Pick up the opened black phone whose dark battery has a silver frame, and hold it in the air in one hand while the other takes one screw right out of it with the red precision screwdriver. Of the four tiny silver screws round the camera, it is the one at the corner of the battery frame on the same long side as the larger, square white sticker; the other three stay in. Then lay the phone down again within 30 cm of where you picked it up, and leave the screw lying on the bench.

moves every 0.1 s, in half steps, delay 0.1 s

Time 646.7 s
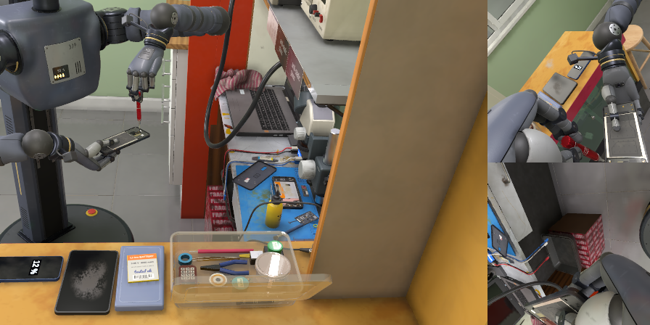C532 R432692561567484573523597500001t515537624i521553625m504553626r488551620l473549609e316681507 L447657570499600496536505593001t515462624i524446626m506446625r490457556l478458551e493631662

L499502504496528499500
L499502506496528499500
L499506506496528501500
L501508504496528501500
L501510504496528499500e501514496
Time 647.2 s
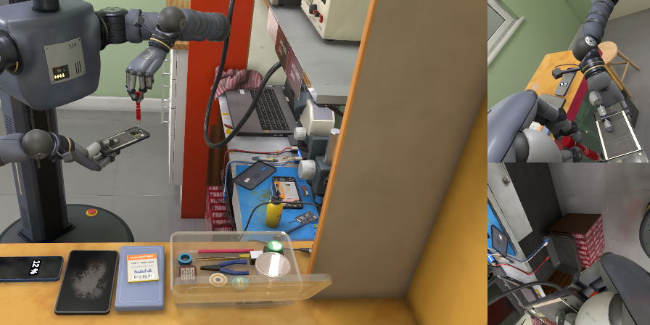C532 R432692561567484573523597500001t515537624i521553625m504553626r488551620l473549609e316681507 L446658571497600492558508581001t515462624i524446626m506446625r490457556l478458551e493637662

L499512504496526499500
L499512504496522499500
L500510502498516501500
L500504502498508501500
hold
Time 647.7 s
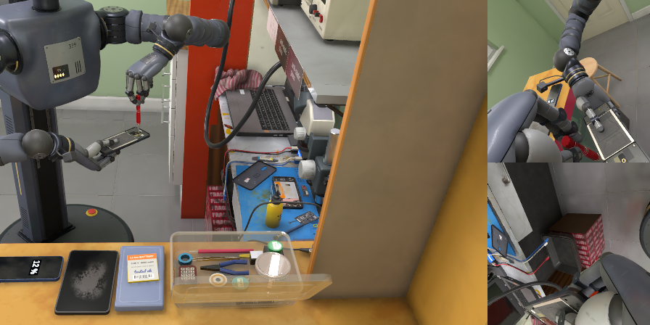C532 R432692561567484573523597500001t515537624i521553625m504553626r488551620l473549609e316680507 L446661571495599489574511567001t515462624i524446626m506446625r490457556l478458551e493641661

hold
hold
hold
L502500499
hold
hold
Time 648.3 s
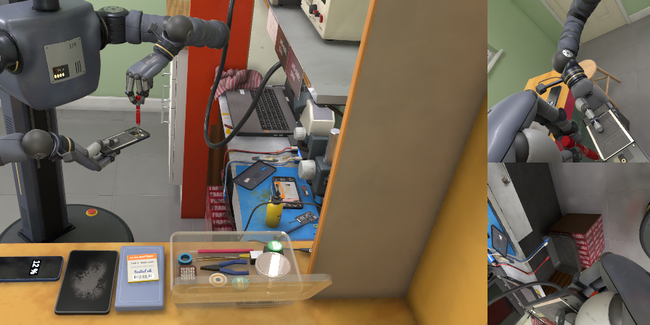C532 R432692561567484573523597500001t515537624i521553625m504553626r488551620l473549609e316680507 L446661571495599489574511566001t515462624i524446626m506446625r490457556l478458551e493642661

hold
L500500500
hold
L500502500
hold
L500500500
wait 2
Ri498479489m501493496
hold
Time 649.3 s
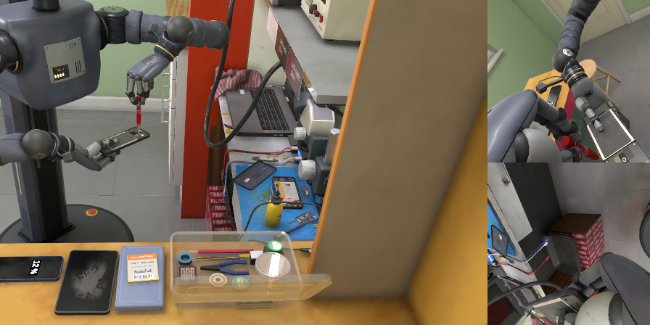C532 R432692561567484573523597500001t515537624i521553625m504553626r488551620l473549609e316680507 L447661571495599489574511566001t515462624i524446626m506446625r490457556l478458551e493642661

hold
L498502501
L498504500
L500506500
L500506500
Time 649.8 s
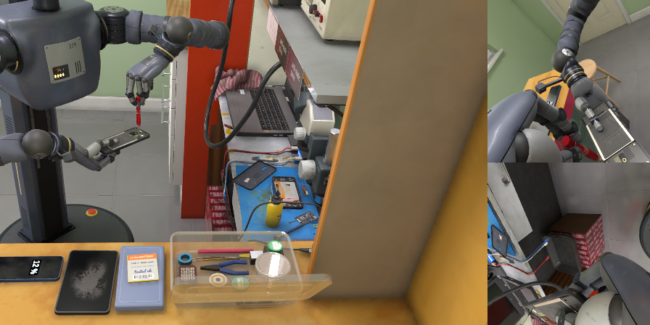C532 R432692561567485573523597500001t515537624i521553625m505553625r488551619l473549609e316680507 L446662571495599489574511566001t515462624i524446626m506446625r490457556l478458551e493642661

L500508500
L500508500
L500508500
L500506500
hold
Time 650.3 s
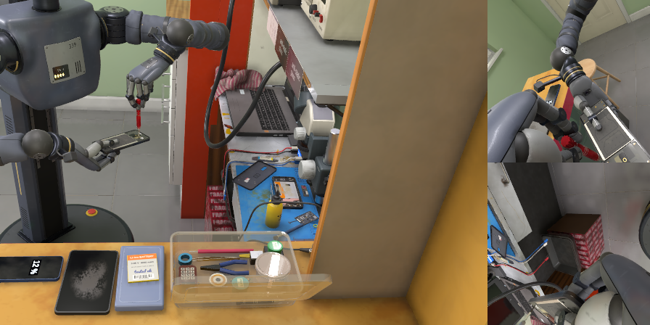C532 R432692561567485573523597499001t516537624i521554625m505553625r488550619l473549609e316680507 L447663571495599489574511566001t515462624i524446626m506446625r490457556l478458551e493643661

hold
hold
L500502502
hold
hold
L498502501
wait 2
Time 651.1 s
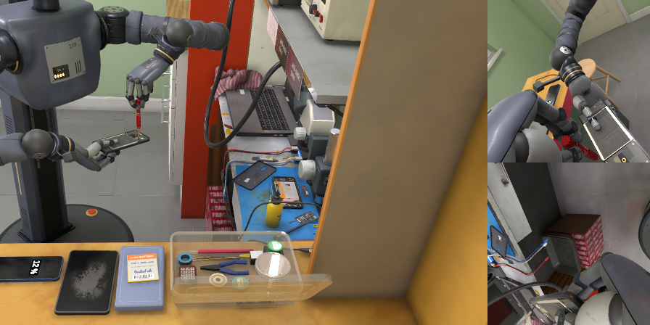C532 R432692560567485573523597499002t516537624i521554625m505553625r488550619l473549609e316680507 L446664571495599489574511566001t515462624i524446626m506446625r490457556l478458551e493643661

Rt503530486m500494497r500500501
L500500500
L500496500t501492498i498507498
Rr500498499 L500492500
L500490500
L500490500
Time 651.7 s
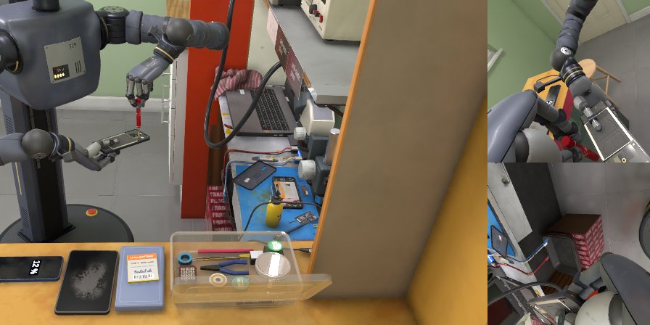C532 R432692561567485573523597499001t516537624i521553625m505553625r488550620l473549609e316680507 L446663571495599489574511566001t515462624i524446626m506446625r490457556l478458551e493643661

L500490500
L500492500
hold
hold
hold
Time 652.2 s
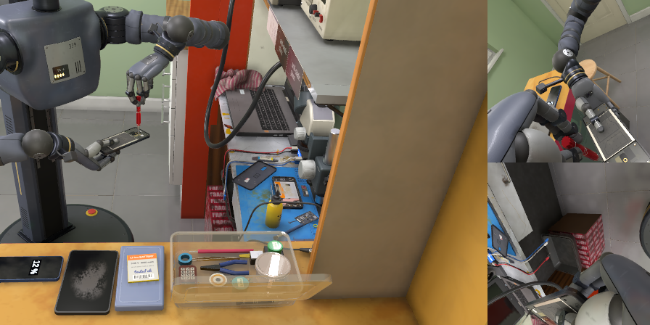C532 R432692561566484573523597500001t516537624i521553625m505553625r488551620l473549609e316680507 L447661571495599489574511566001t515462624i524446626m506446625r490457556l478458551e493642660

L499500504
L499500506
L500500506
Rt503530486i499479490m500494498r501497499
hold
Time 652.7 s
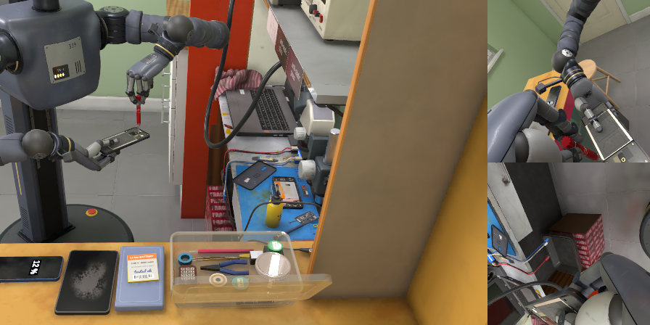C532 R432692561566484573523597500001t516537624i521553625m505553625r488551620l473549609e316681507 L447661572495599489574511566001t515462624i524446626m506446625r490457556l478458551e493642661

hold
L498502500
hold
hold
hold
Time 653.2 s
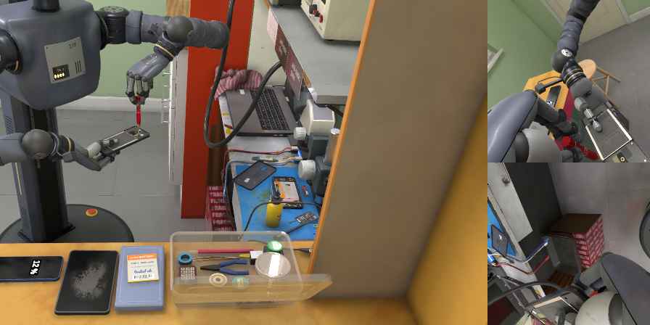C532 R432692561567485573523597500001t515537624i520554625m504553626r489551620l473549609e316681507 L446661572495599489574511566001t515462624i524446626m506446625r490457556l478458551e493643661

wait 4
L498500501
hold
hold
hold
L500502500
hold
L500504502
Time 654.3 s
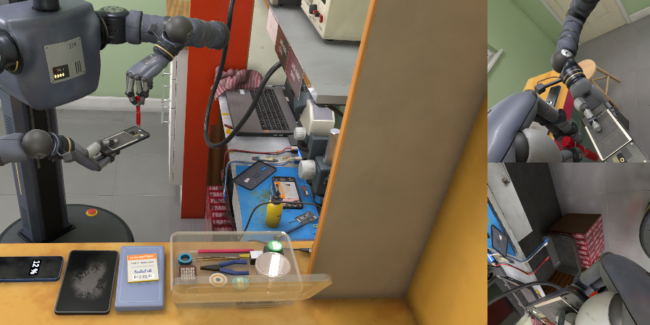C532 R432692561567485573523597499001t515537624i520554625m504553626r489551620l473549609e316680507 L446662572495599489574511566001t515462624i524446626m506446625r490457556l478458551e493643661

L500506502t501491497m500503499
L500508500
L500508500
L500508502
Rt502529487 L500506502
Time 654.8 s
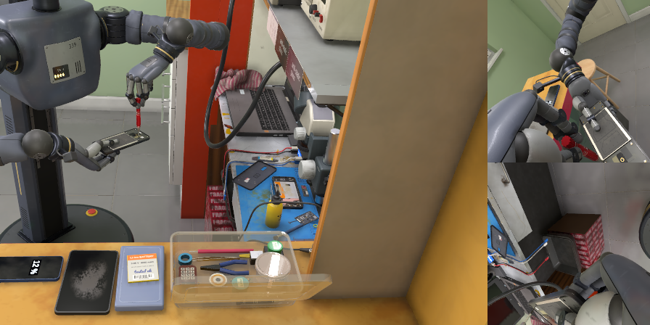C532 R432692561567485573523597499001t516537624i520554626m504553626r489550620l473549609e316680507 L446663572495599489574511566001t515462624i524446626m506446625r490457556l478458551e493643662

L500504500
L500504500
hold
hold
hold
L500500500500494500500
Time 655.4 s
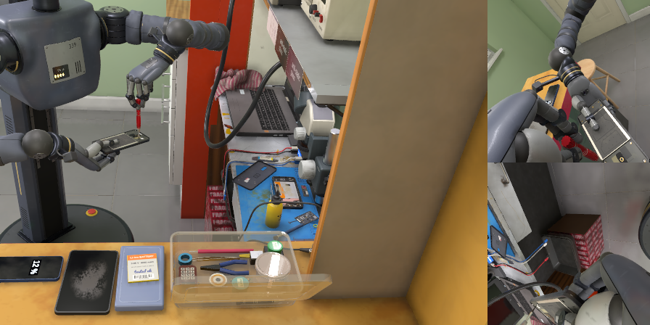C532 R432692560567485573523597499002t516537624i520554626m504553626r489550620l473549609e316680507 L446664572495599489574511566001t515462624i524446626m506446625r490457556l478458551e493644662

L500500500502488500500
L500502500501482502500
L502502500499476504500e500492518
L502502500499474504500
L502502500501474504500
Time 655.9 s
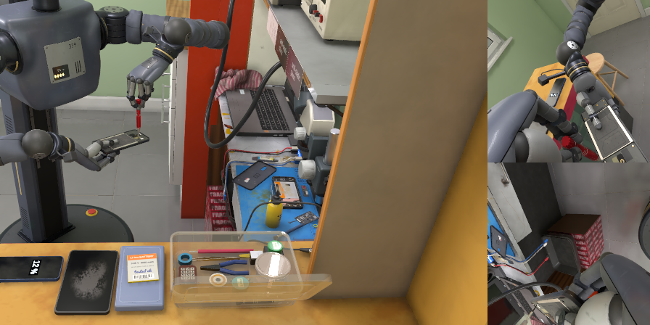C532 R432692560567485573523597499002t516537624i520554626m504553626r489549620l473549609e316680507 L446664572495599488565512575001t515462624i524446626m506445625r490457556l478458551e494643665

L500502500501474502500
L500500500501472502500
L500500500501472504500
L500500500501474504500
L500502500501474504500e499486512
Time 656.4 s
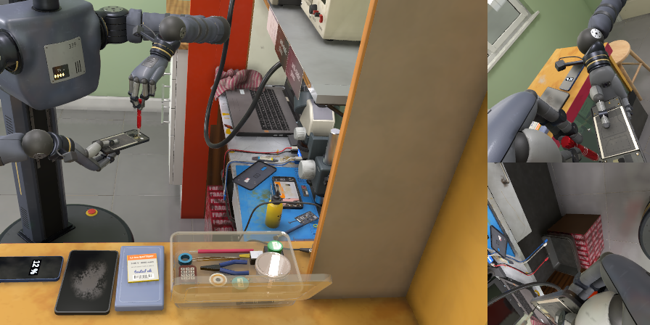C532 R432692560567485573523597499002t516537624i520554626m504553626r489549620l473549609e316680507 L447664572494599488544513589001t514462624i524446626m507445625r490457556l478458551e493640668

L500502500501474502500
L502500500501472502500
L500500500499474504500
L500502500500478502500t504491497i498506497
L500502500501484502500
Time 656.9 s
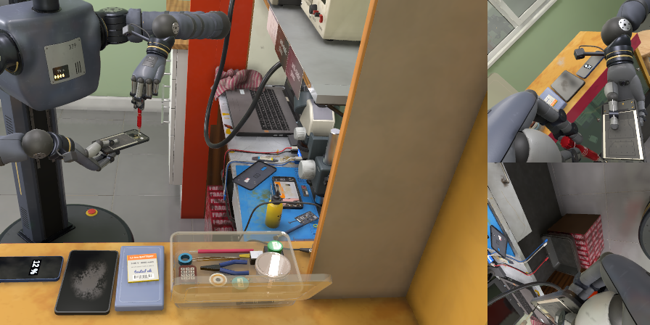C532 R432692561567485573523597499002t516537624i520554626m504553626r489549620l473549609e316681507 L447664572494599487522514597001t514462624i524447626m507445626r490457556l478458551e493637670

hold
L500502500500498500500
hold
hold
L498502500500496500500
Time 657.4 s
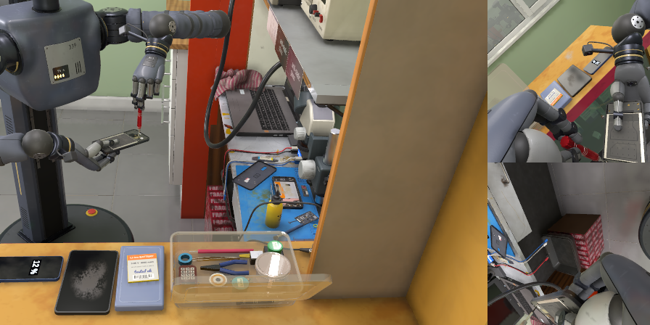C532 R432692561567485573523597499002t516537624i520554626m504553626r489549620l473549609e316681507 L447664572494599487514514598001t514462624i524446625m507445625r490457556l478458551e493636670

L498502500500492500500
L498500500500486500500
L500500502500482502500
L500500502501482502500
L500502500502482500500
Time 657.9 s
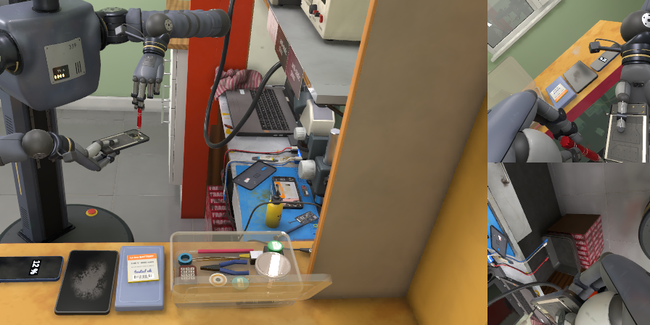C532 R432692560567485573523597499002t516537624i520554626m504553626r489549620l473549609e316681507 L447664572494599486505514599001t514462624i524446625m507445625r490457556l478458551e493636670

L498502500500484500500t505491498m499505498
L498502500500490500500
hold
Rt501529487r500499500 L500502502500498500500
Lt501491496i499505498m500504498
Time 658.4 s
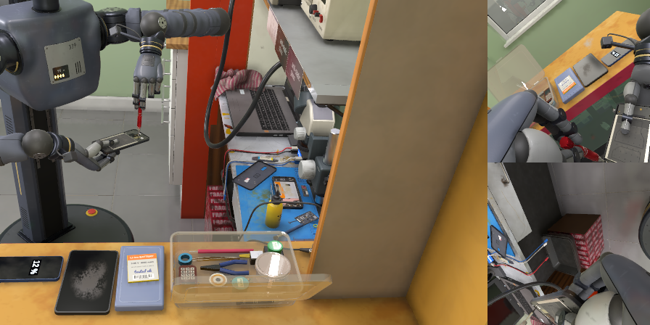C532 R432692561567485573523597499002t516537624i520554626m504553626r489549620l473549609e316681507 L447664572496599486494514599001t517462625i523447625m506445625r490457556l478458551e493634669

hold
Lt499491497i499504499
L500502500500504500500
L500502500500508500500
L500504500499512498500
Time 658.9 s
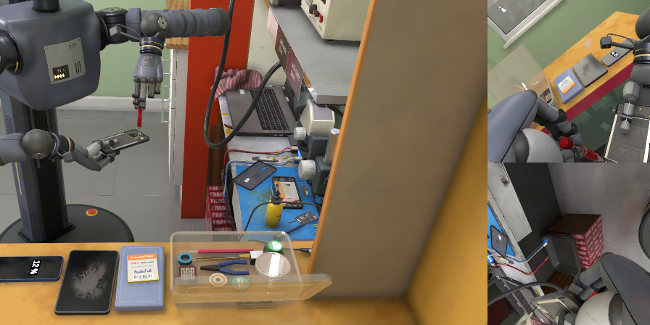C532 R432692561567485573523597499002t515537624i520554626m504553626r489550620l473549609e316681507 L447664572495599486495514599001t517462624i523448625m506446625r490457556l478458551e493634669

L500504502499516498500e500500510
L500504502498518500500t498491497
L500504502498520500500
L500504502499520498500
L500502502499518498500
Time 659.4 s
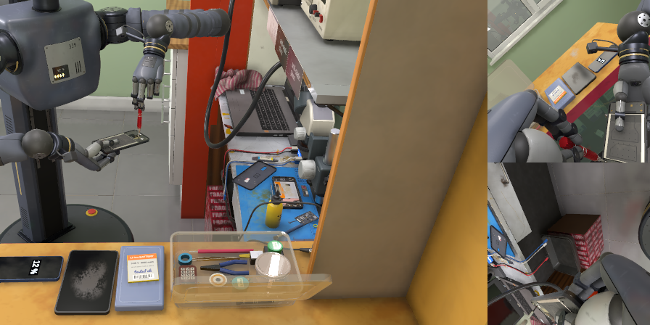C532 R432692561567485573523597499002t515537624i520554626m504553626r489550620l473549609e316681507 L447665572495599485511515598000t517462624i523448625m506445625r490457556l478458551e493636671

L500502502499518498500
Rt500529487m500495497r500498499 L500502502497518497500
L500502502497518497500t497491497
L500502502499520498500
L500502502499520498500
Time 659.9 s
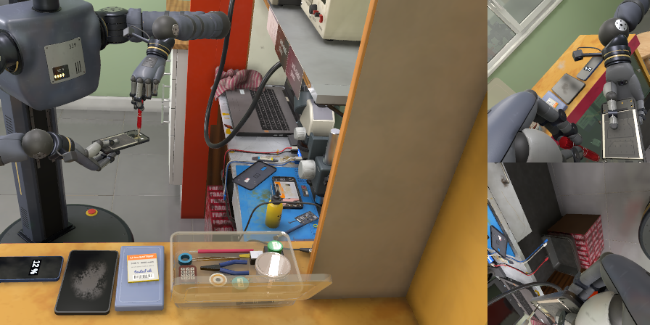C532 R432692561567485573523597499002t515537624i520554626m504553625r489549620l473549609e316681507 L447665573495599484528517595000t516462624i523448625m506445625r490457556l478458551e493638672

L500502500499518498500
L500502500498514500500
L500500502498510500500
L501500502498506500500
Lt497492497i500503499
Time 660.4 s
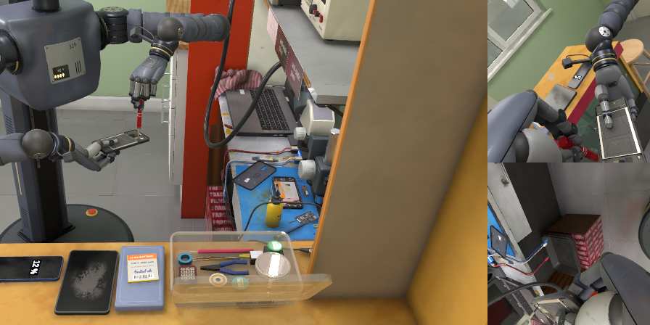C532 R432692560567485573523597499002t515537624i520554626m504553625r489550620l473549609e316681507 L447665573494598483540518590001t516462624i523448625m506445625r490457556l478458551e493640672

L500502500
hold
hold
L500496500
L500490500
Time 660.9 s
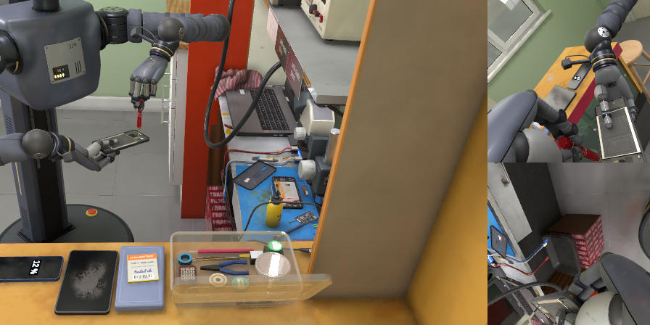C532 R432692561567485573523597499002t515537624i520554626m504553625r489550620l473549609e316681507 L447665573494598483541518590000t515462624i524448625m506445625r490457556l478458551e493640672

L500486500
L500486500t497495498i500499500m500504498
L500488500r500500501l500500501
L500490498
L501492496i499501500
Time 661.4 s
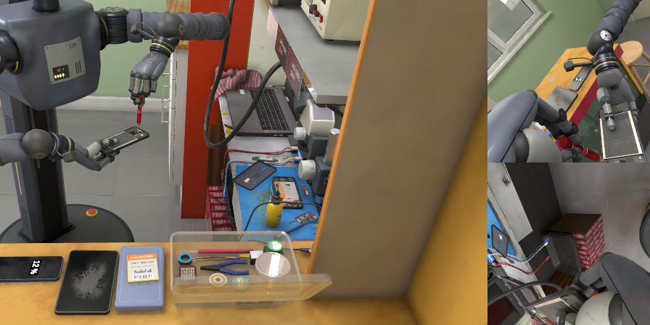C532 R432692561566484573523597499001t514537624i520553625m504553625r488551620l473549609e316681507 L447662573494598483541518590002t514462624i524447625m506444626r490457556l478458551e493639672

Rm500496498r500496498 L501496496
L501500496
hold
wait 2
L499500498
L497500497
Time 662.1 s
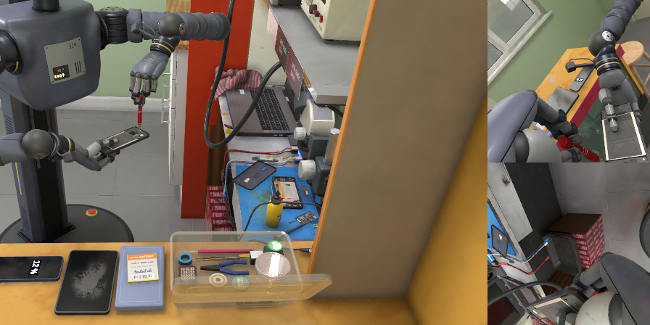C532 R432692561567484573523597500001t514537624i520553625m503553625r488550620l473549609e316681507 L447661572494598483541518590002t514462624i523447625m506444626r490457557l478458552e493639671

L497502497
hold
hold
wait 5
Rt502528487m501496499r501495498
hold
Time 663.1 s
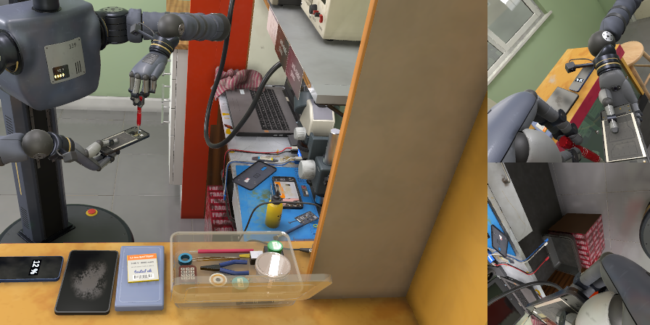C532 R432692561567484573523597500001t514537624i520553625m503553625r488550620l473549609e316681507 L447661571494598483541518590002t514462624i523447625m506444626r490457557l478458552e493639670

Lt500495498m500506497
hold
hold
hold
L500502502
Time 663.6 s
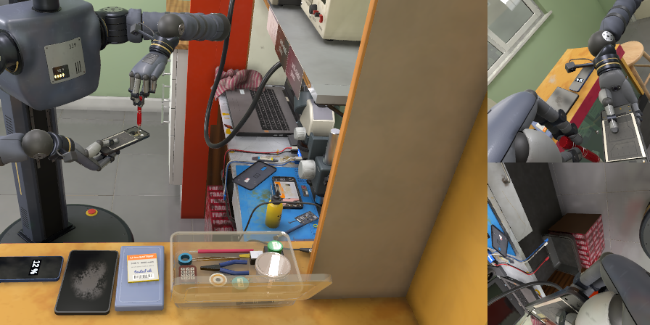C532 R432692561567484573523597500001t514537624i520553625m504553626r488550621l473549609e316681507 L447661571494598483541518590002t515462624i523447625m506444625r490457557l478458552e493639670

hold
L498502500
L498504500
L500506500
L500508502
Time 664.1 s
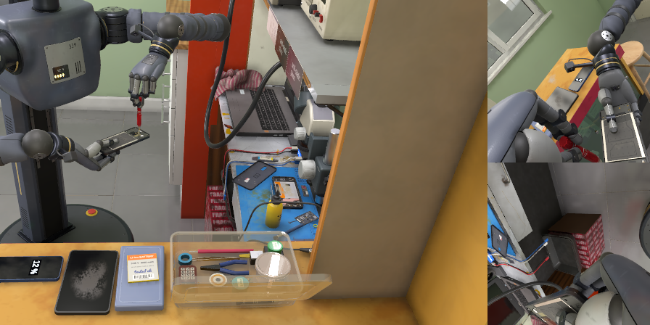C532 R432692561567485573523597500002t514537624i520553625m504553626r488550620l473549609e316681507 L447662571494598483541518590002t515462624i523447625m506444625r490457557l478458552e493639670

L500508502
L500508500
L500508500
L500506500
L500504502
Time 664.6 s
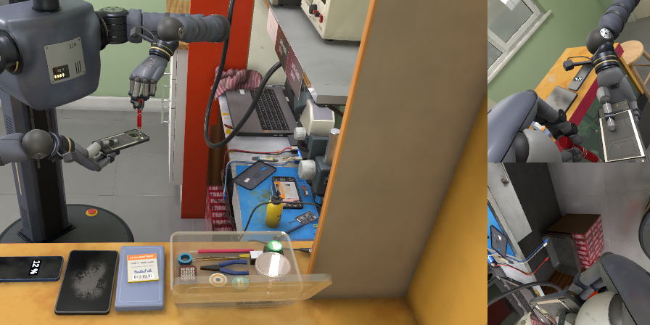C532 R432692561567485573523597499002t515537624i520554626m504553626r488549620l473549609e316681507 L447664572494598483541518590002t515462624i523447625m506445625r490457557l478458552e493640671

Lt499493498i500502499l501500500
Lt499492498m500506498
L500502500t499491498r500500499
Ll500500499
hold
L500498500
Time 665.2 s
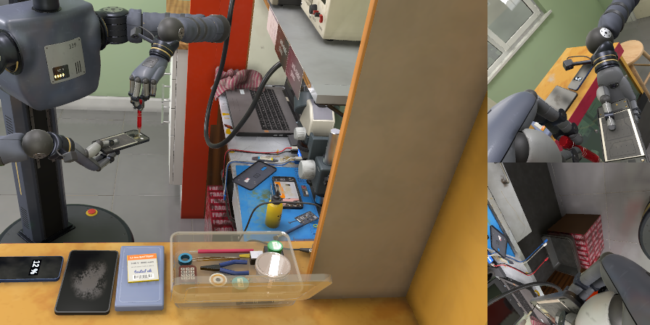C532 R432692561567485573523597499002t515537624i520554626m504553626r488549620l473549609e316681507 L447664572494598483541518590001t515462624i524448625m506444625r490457556l478458551e493640671

L498492500
L498488500
L500488500t499494498
L500490502t499496498i499501499m500506497
L498492501r500500501l501500501
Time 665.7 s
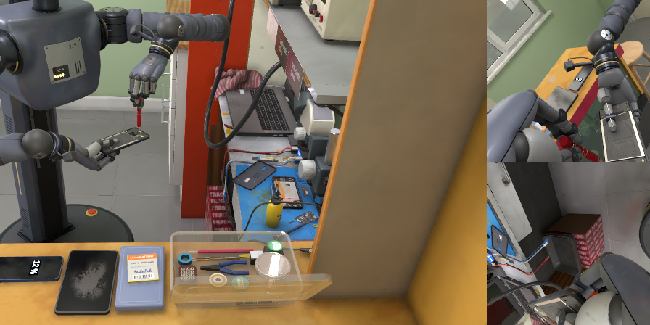C532 R432692561567485573523597499002t515537624i520554625m504553626r488549620l473549609e316681507 L447662572494598483541518590001t515462624i524447625m506444626r490457556l478458551e493639670

Lt499495498
L496498499
hold
hold
hold
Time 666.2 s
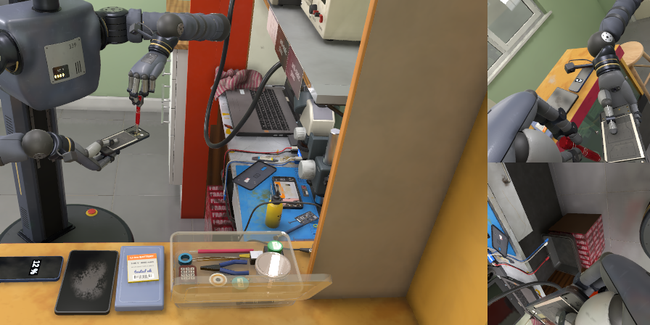C532 R432692561566484573523597500001t515537624i520554625m504553626r488550620l473549609e316681507 L446661572494598483541518590002t515463624i523447625m506445625r490457557l479458552e493639670

L504500501
L506500501
L506500501
Rt502528488r501495497 Le499492504
hold
hold
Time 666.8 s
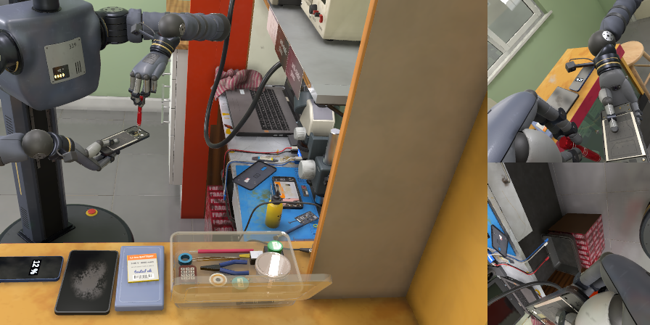C532 R432692561567484573523597500001t515537624i520554625m504553626r488550620l473549609e316681507 L447661572494598483541518590002t515463624i523447625m506445625r490457557l479458552e493639671

hold
L502500500i500500501
hold
hold
L500502502i500502499
